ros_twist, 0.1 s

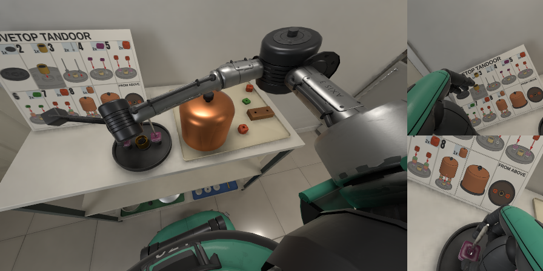R 464 114 69, 4 34 -94, 99 -12 0, 23, tips 14 20 124, 15 71 125, 7 45 63, -10 43 56, -22 42 51. L 396 271 365, 34 -25 -91, -94 0 -35, 96, tips 15 12 123, 21 -106 124, 4 -106 125, -13 -107 122, -28 -104 102. Base. Camera 148 -28 444, 53 -24 -82, -34 -94 6

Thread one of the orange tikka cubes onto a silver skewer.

right_twist: {linear: {x: -0.006, y: -0.003, z: 0.214}, angular: {x: 0.00, y: 0.00, z: 0.00}}
right_gripper: {position: 0.031}
right_thumb: {thumb_x: 0.000, thumb_y: 0.000, thumb_z: 0.000}
right_index: {index_x: 0.000, index_y: 0.000, index_z: 0.000}
right_middle: {middle_x: 0.000, middle_y: 0.000, middle_z: 0.010}
right_ring: {ring_x: 0.000, ring_y: -0.003, ring_z: 0.019}
right_little: {little_x: 0.005, little_y: -0.006, little_z: 0.018}
left_twist: {linear: {x: 0.000, y: 0.000, z: 0.000}, angular: {x: 0.00, y: 0.00, z: 0.00}}
left_gripper: {position: 0.096}
left_thumb: {thumb_x: 0.000, thumb_y: 0.000, thumb_z: 0.000}
left_index: {index_x: 0.000, index_y: 0.000, index_z: 0.000}
left_middle: {middle_x: 0.000, middle_y: 0.000, middle_z: 0.000}
left_ring: {ring_x: 0.000, ring_y: 0.000, ring_z: 0.000}
left_little: {little_x: 0.000, little_y: 0.000, little_z: 0.000}
cmd_vel: {linear: {x: 0.000, y: 0.000}, angular: {z: 0.00}}
